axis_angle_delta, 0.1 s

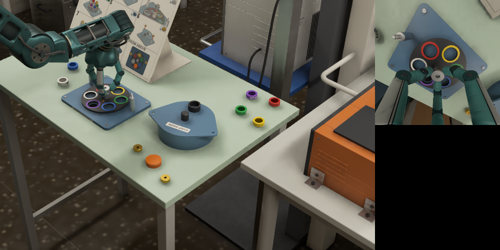R 520 106 934, -1 0 -100, 32 -95 0, 23, tips 0 -19 152, 18 10 152, -17 10 152. Base. Camera -206 -1254 1979, 48 63 -61, 80 -60 1

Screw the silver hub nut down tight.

position: -0.1 -0.1 0.1; rotation: 0.00 0.00 -1.00 28.5; gripper: 0.8; thumb: 0.0 0.6 -0.2; index: -0.9 -0.5 -0.4; middle: 0.8 -0.5 -0.4
base: 0.0 0.0 0.0
